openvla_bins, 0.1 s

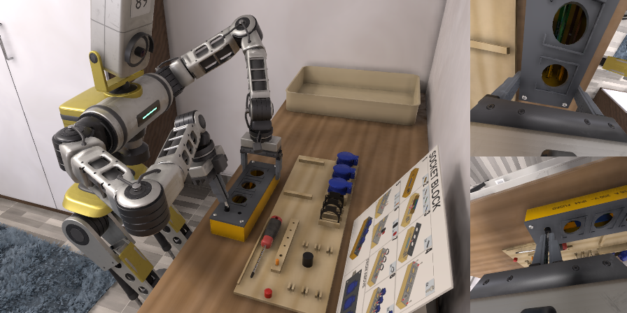R -32 103 1017, 36 86 36, 39 -49 78, 5. L 80 48 1205, 4 86 51, -92 -17 35, 96. Base. Camera 707, -4 -86 -51

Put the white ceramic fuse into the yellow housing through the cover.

128 129 129 128 128 128 1 128 128 128 128 128 128 129 128 128 128
